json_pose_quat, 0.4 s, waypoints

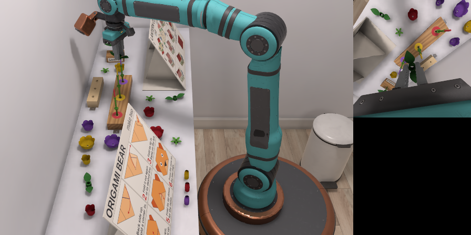R 643 -227 223, 0 0 -100, 41 91 0, 18. Base. Camera 296 1019 1048, 7 -74 -67, -100 -10 0
{"arm": {"position": [0.643, -0.227, 0.223], "rotation": [0.001, -0.211, -0.977, 0.001], "gripper": 0.018}, "base": [0.000, 0.000, 0.000]}

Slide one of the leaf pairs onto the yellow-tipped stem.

{"arm": {"position": [0.646, -0.213, 0.220], "rotation": [0.001, -0.213, -0.977, 0.001], "gripper": 0.017}}
